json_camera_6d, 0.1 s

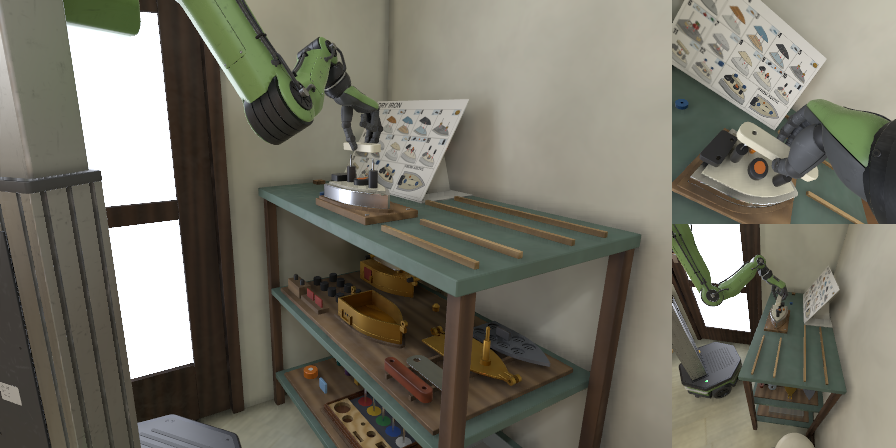R 61 -193 1051, 9 95 29, 87 -21 44, 23, tips 16 27 124, 24 65 125, 6 65 125, -10 43 55. Base. Camera 1050, -1 -97 -26
{"arm": {"position": [0.061, -0.193, 1.051], "rotation": [-0.482, -0.209, 0.851, 0.872, -0.214, 0.441], "gripper": 0.023, "thumb": [0.016, 0.027, 0.124], "index": [0.024, 0.065, 0.125], "middle": [0.006, 0.065, 0.125], "ring": [-0.010, 0.043, 0.055]}, "base": [0.000, 0.000, 0.000]}

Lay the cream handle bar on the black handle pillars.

{"arm": {"position": [0.062, -0.188, 1.052], "rotation": [-0.485, -0.208, 0.849, 0.870, -0.216, 0.444], "gripper": 0.008, "thumb": [0.017, 0.044, 0.119], "index": [0.022, 0.057, 0.123], "middle": [0.006, 0.057, 0.122], "ring": [-0.010, 0.043, 0.055]}, "base": [0.000, 0.000, 0.000]}
